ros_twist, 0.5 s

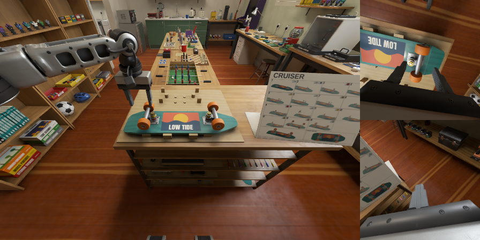R 290 -816 132, 60 -39 -70, -55 -84 0, 0. L 516 158 181, 1 0 -100, 1 100 0, 66. Base. Head 0 45. Camera 119 0 475, 71 0 -71, 0 -100 0

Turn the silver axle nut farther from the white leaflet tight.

right_twist: {linear: {x: 0.000, y: 0.000, z: 0.000}, angular: {x: 0.00, y: 0.00, z: 0.00}}
right_gripper: {position: 0.000}
left_twist: {linear: {x: 0.000, y: 0.000, z: 0.000}, angular: {x: 0.00, y: 0.00, z: 0.00}}
left_gripper: {position: 0.066}
cmd_vel: {linear: {x: 0.245, y: 0.000}, angular: {z: 0.000}}
head: {pan: 0.00, tilt: 0.00}
